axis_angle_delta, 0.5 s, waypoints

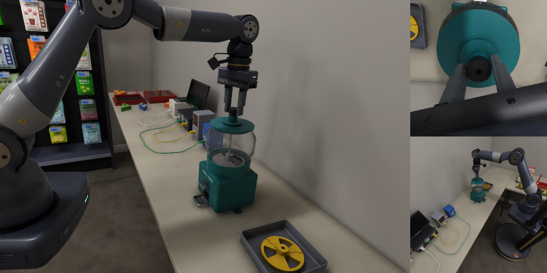R 598 201 323, 0 1 -100, -65 76 1, 36. Camera 439 -480 518, 10 92 -39, 99 -9 5

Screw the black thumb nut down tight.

position: 0.0 0.0 0.0; rotation: 0.00 -0.01 1.00 63.3; gripper: 4.2
